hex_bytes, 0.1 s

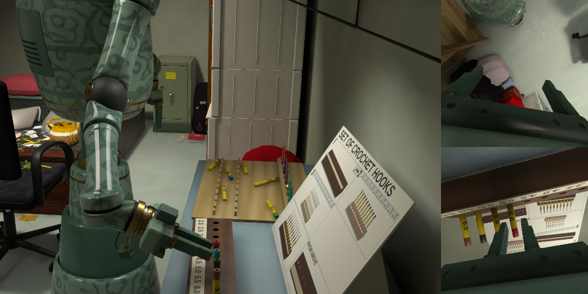R -17 477 835, 91 42 2, -2 1 100, 24. L -247 482 1761, 0 100 0, -62 0 79, 110. Base. Camera 566, 1 31 95, 100 -2 0

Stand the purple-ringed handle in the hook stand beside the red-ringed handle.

7AD9147DA74F8387A5C74800800800800800800000800800800
